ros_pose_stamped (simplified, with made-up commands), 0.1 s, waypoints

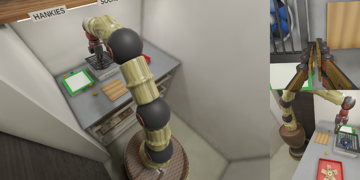R 678 -78 953, -5 6 -100, -100 -1 5, 5. Base. Camera 34 142 1512, 45 -39 -80, -65 -76 0
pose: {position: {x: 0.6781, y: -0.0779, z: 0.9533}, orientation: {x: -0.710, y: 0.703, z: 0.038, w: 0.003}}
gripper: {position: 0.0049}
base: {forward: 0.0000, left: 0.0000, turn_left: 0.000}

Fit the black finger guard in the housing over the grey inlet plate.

pose: {position: {x: 0.6780, y: -0.0779, z: 0.9458}, orientation: {x: -0.710, y: 0.704, z: 0.038, w: 0.001}}
gripper: {position: 0.0000}
base: {forward: -0.0010, left: -0.0001, turn_left: 0.000}
